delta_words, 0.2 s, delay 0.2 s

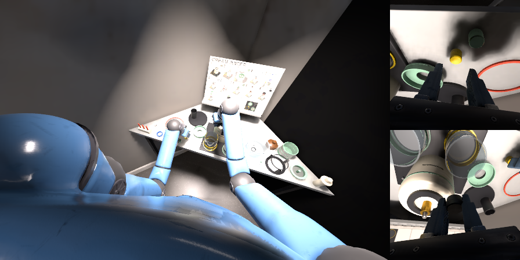R 136 614 453, -4 95 32, -99 0 -11, 27. L -67 764 476, 20 92 35, -88 0 48, 44. Base. Camera 1625, 0 83 55, 100 0 0

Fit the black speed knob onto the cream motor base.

R right 98 up 12 away 25 ccw 10 close 27 L right 2 away 2 tipaway 0 B500500500
